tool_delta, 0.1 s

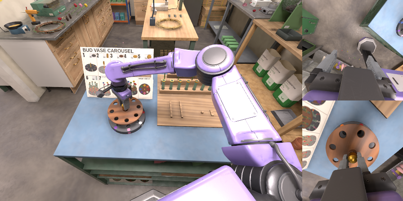R -135 518 410, -1 100 0, 69 0 -73, 29. L -542 193 49, 0 100 0, 92 0 38, 94. Base. Head -23 50. Camera 636, 0 76 65, 100 0 0

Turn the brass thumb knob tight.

R500500499500500501496 L500500500 B500500500
